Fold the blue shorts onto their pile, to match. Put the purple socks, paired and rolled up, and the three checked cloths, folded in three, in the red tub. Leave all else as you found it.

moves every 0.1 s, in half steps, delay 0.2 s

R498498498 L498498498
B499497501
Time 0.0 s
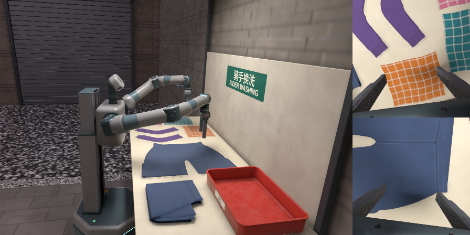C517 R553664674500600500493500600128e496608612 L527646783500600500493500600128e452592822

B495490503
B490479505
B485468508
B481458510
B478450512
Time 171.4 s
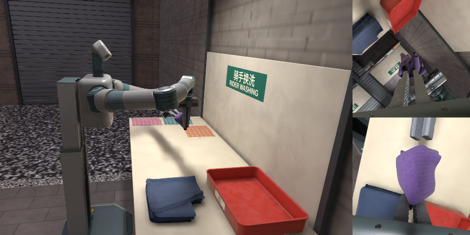C517 R518624593500600500593500536009e489563513 L507614620536500407577444530013e445612759

B501489500
B501488500
B502488500
B502489500
B502490500
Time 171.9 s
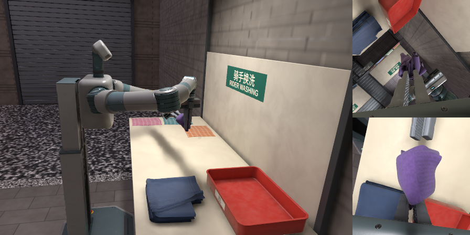C517 R520624588500600500593500536009e491563507 L509614615536500407577444530013e447612753

B501489500
B501489500
B501490500
B501490500
B501490500
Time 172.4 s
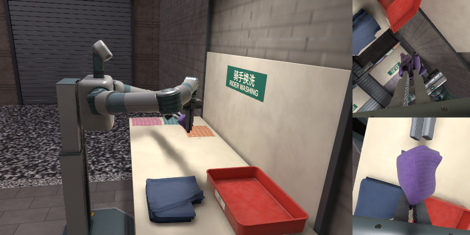C517 R522624582500600500593500536009e493563502 L511614610536500407577444530013e448612748

B502490500
B502491500
B501491500
B501492500
B501492500
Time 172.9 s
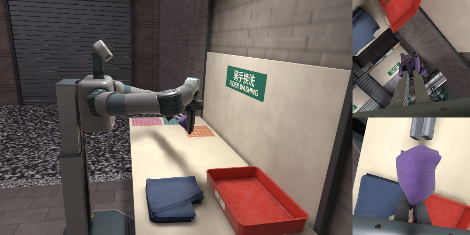C517 R524624577500600500593500536009e495563497 L513614605536500407577444530013e450612743

B501493500
B501493500
B501494500
B501494500
B501495500
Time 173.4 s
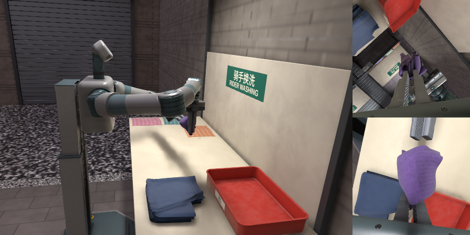C517 R525624573500600500593500536009e496563493 L514614601536500407577444530013e451612740

B500495500
B500496500
B500497500
B501498500
B501498500
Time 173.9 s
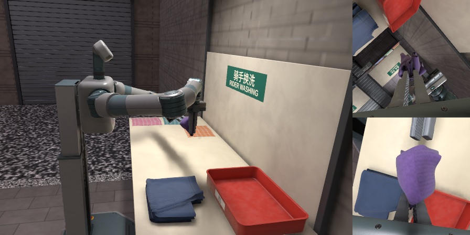C517 R525624571500600500593500536009e497563491 L515614598536500407577444530013e452612737

hold
B500499500
B500496500
B501486500
B503475500
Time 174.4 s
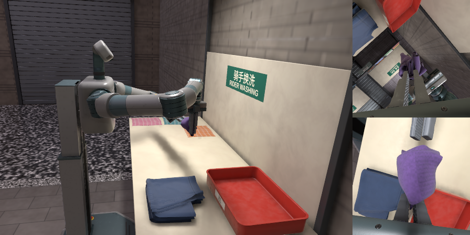C517 R526624570500600500593500536009e497563490 L515614598536500407577444530013e453612736

B504472500
B503481500
hold
hold
B500501500
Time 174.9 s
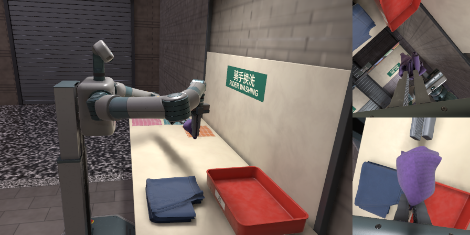C517 R530624558500600501593500536009e500563480 L519615585536501407577444530013e456612727

B500499500
B500497500
B500496500
B501495500
B501495500
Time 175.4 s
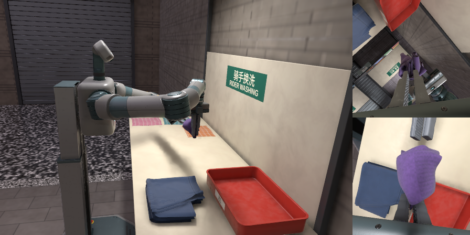C517 R529624560500600500593500536009e501563480 L518614588536500407577444530013e456612726

B501495500
B501495500
B501494500
B501493500
B501493500
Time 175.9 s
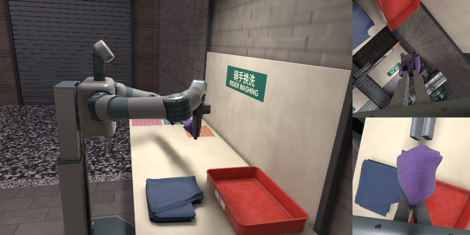C517 R530624557500600500593500536009e502563477 L520614585536500407577444530013e457612724

B501492500
B501492500
B501491500
B501491500
B501491500
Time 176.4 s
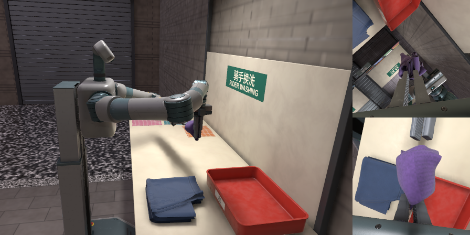C517 R532624553500600500593500536009e503563473 L521614581536500407577444530013e458612720

B501491500
B501490500
B502489500
B502489500
B502489500
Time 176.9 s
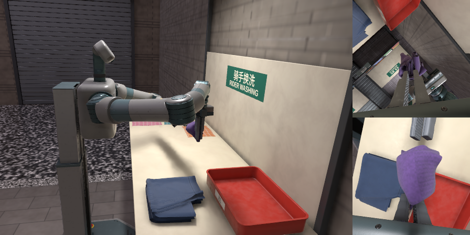C517 R533624549500600500593500536009e505563468 L522614576536500407577444530013e460612715

B501489500
B501489500
B501489500
B502489500
B502489500
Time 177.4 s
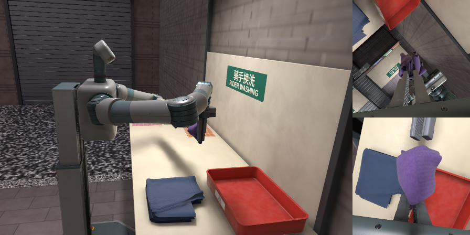C517 R535624543500600500593500536009e507563463 L524614571536500407577444530013e462612709

B502489500
B501489500
B501489500
B501489500
B502489500
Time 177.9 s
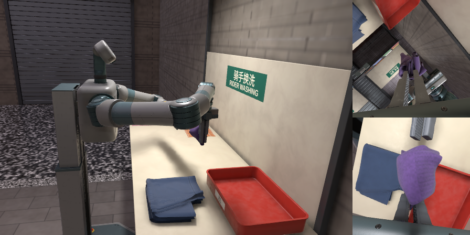C517 R537624538500600500593500536009e509563457 L526614565536500407577444530013e464612703

B502489500
B501490500
B501490500
B501491500
B502491500
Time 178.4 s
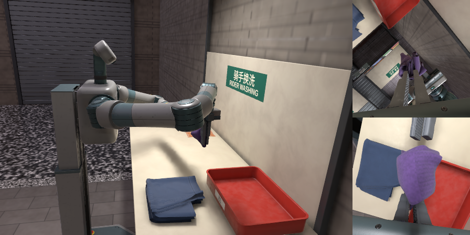C517 R539624532500600500593500536009e510563452 L528614560536500407577444530013e466612698

B501491500
B501491500
B501492500
B501492500
B501493500
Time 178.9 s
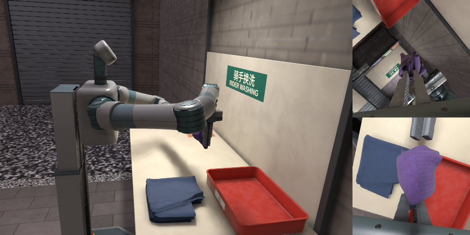C517 R541624528500600500593500536009e512563447 L530614555536500407577444530013e467612694

B501493500
B501494500
B501494500
B501495500
B500496500
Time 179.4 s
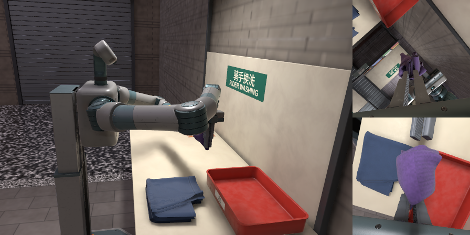C517 R542624524500600500593500536009e513563444 L531614552536500407577444530013e468612690

B500497500
B500497500
B501497500
hold
hold
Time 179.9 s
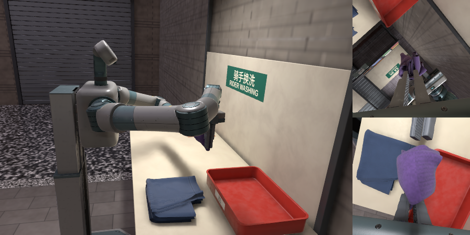C517 R542624522500600500593500536009e514563442 L531614550536500407577444530013e469612689

B500499500
B501493500
B502481500
B504471500
B504471500
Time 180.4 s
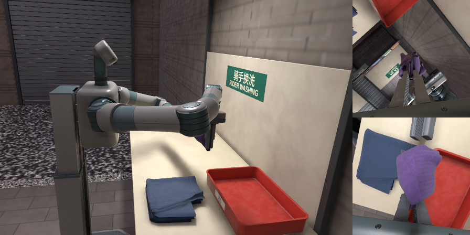C517 R543623521500600500593500536009e515563439 L532614549536499407577444530013e470612685

B502483499
hold
hold
hold
hold
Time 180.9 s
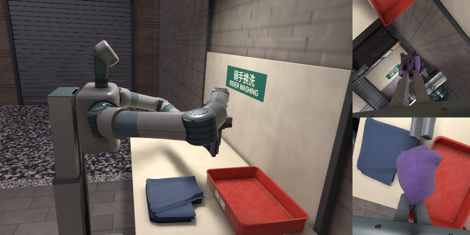C517 R546624509500600501593500536009e517563431 L536614537536500407577444530013e472612678

hold
hold
hold
hold
hold
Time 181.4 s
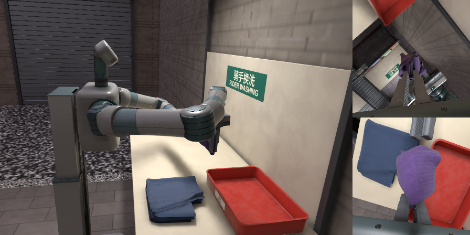C517 R546624511500600500593500536009e517563431 L535614538536500407577444530013e473612678

hold
hold
hold
hold
R498498500
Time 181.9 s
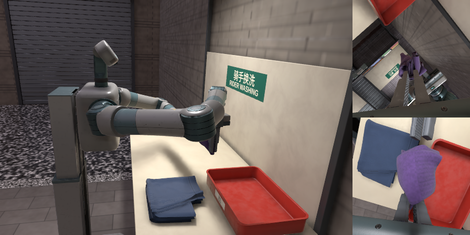C517 R546624511500600500593500536009e517563431 L535614539536500407577444530013e473612678

R502498498500506500500
R510498496500512500500
R520500492500522500500
R528502490500528500500
R534504488500534500500
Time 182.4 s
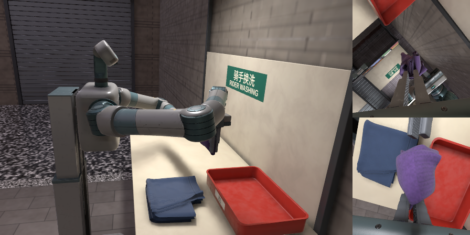C517 R547624511500600500595500531009e517563431 L535614539536500407577444530013e473612678

R536506488500534500500
R536508486500536498500
R534508486500536498500
R534508486500536498500
R536510486500536498500
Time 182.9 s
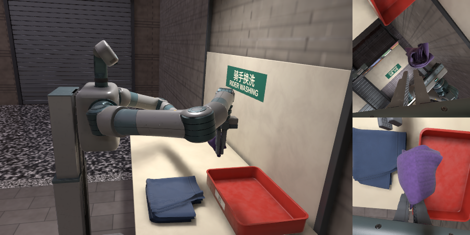C517 R555625508500600500600500506009e517564432 L535614539536500407577444530013e473612678

R536512486500536498500
R536512486500536500500
R534514484500536500500
R534514484500536500500
R534516484500536498500
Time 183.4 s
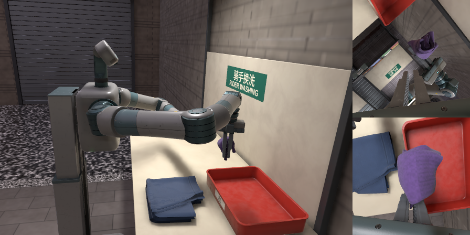C517 R562628505500600500599500484009e518566432 L535614539536500407577444530013e473612678

R534516484500538498500e506502510
R534516484500538498500
R534516484500536500500
R534516484500536500500
R534518484500536500500
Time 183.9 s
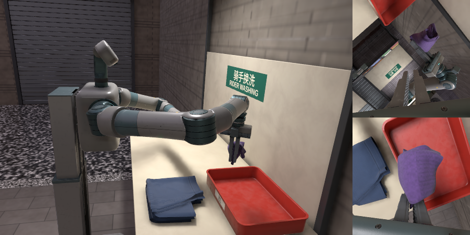C517 R569631502500600500591500459009e519567433 L535614539536500407577444530013e473612678

R534518482500536498500
R536520482500536498500
R538520480500536498500
R540522480500536500500
R542524480500536500500
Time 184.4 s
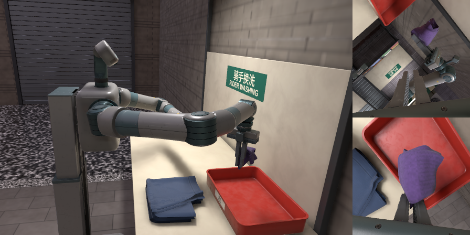C517 R577636498500600500579500439009e520569434 L535614539536500407577444530013e473612678

R542526480500536498500
R540528480500536498500
R538530478500538498500
R536534480500538500500
R536536480500536500500
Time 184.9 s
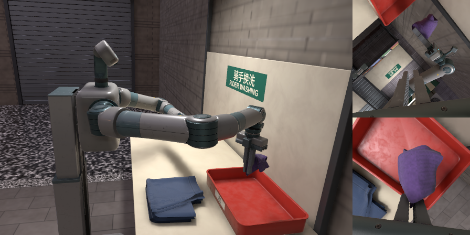C517 R585641494500600500561500421008e521572437 L535614539536500407577444530013e473612678

R534538480500536498500
R530540480500536498500
R524542482500536498500
R520544484498536498500
R516546486498536500500
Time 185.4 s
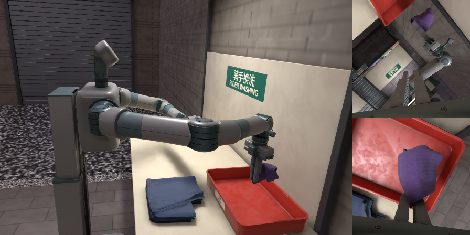C517 R592650490500600501538501407008e523576439 L535614539536500407577444530013e473612678

R512552488500534500500
R506558488500526500500
R502568490
R500572492500506498500
R498572494
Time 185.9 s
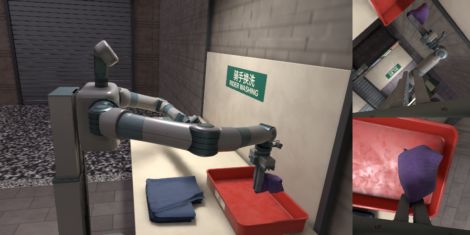C517 R595662487500600500520500402008e524582441 L535614539536500407577444530013e473612678

R498560496
R498544498
R498526500
hold
hold
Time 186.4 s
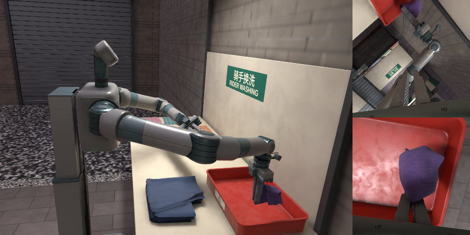C517 R595672486500600500520500402008e524588441 L535614539536500407577444530013e473612678

hold
hold
hold
R498496500
hold
